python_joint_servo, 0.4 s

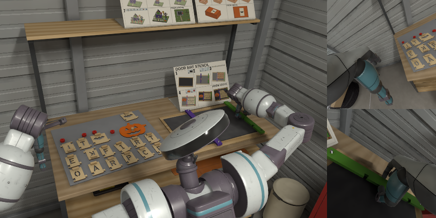R joints 147 76 -115 85 57 -93 100, 698 -767 21, -1 -3 -100, -3 -100 3, 13, tips 25 35 133, 27 81 135, 9 56 78. L joints 31 85 57 130 90 -111 46, 455 476 303, 0 1 -100, -97 -26 0, 119, tips 21 14 152, 30 -130 154, 6 -130 154. Torso joints 284. Base. Camera -449 439 1021, 75 -40 -53, -44 -90 6
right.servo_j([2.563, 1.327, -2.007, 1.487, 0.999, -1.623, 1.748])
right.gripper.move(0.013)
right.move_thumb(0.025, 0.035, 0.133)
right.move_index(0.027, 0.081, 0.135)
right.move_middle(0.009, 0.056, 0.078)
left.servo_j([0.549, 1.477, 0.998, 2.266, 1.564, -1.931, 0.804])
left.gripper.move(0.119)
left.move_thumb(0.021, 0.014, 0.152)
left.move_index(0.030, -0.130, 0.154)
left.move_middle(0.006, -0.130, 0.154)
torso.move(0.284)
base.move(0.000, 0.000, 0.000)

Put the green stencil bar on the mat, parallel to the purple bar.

right.servo_j([2.557, 1.328, -2.007, 1.487, 0.998, -1.618, 1.752])
right.gripper.move(0.016)
right.move_thumb(0.025, 0.034, 0.133)
right.move_index(0.026, 0.083, 0.136)
